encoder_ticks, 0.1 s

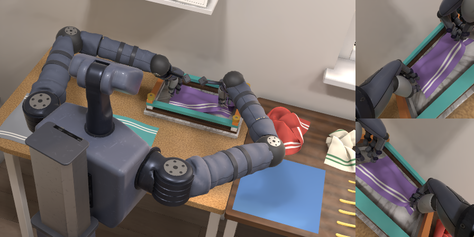R joints 83 32 -83 84 -113 57 -153, 659 -93 853, 3 1 -100, 88 47 3, 0, tips 14 38 125, 21 50 126, 3 50 125, -13 47 122, -27 49 110. L joints 97 29 -103 99 55 -70 81, 608 83 848, 3 0 -100, -100 -4 -3, 10, tips 13 -33 124, 23 -59 128, 3 -58 126, -13 -60 122, -28 -60 110. Torso joints 564. Base. Camera -729 -630 2144, 65 33 -69, 52 -85 8
2994,2417,1104,3003,758,2701,313,0,14,38,125,21,50,126,3,50,125,-13,47,122,-27,49,110,3148,2383,877,3174,2676,1253,2972,10,13,-33,124,23,-59,128,3,-58,126,-13,-60,122,-28,-60,110,564,0,0,2048

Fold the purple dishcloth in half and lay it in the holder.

2994,2417,1104,3003,758,2701,312,0,18,69,110,19,32,118,5,41,121,-13,48,122,-27,50,109,3144,2378,874,3178,2666,1247,2981,43,14,-17,124,22,-77,127,4,-74,125,-13,-70,121,-28,-74,109,564,0,0,2048
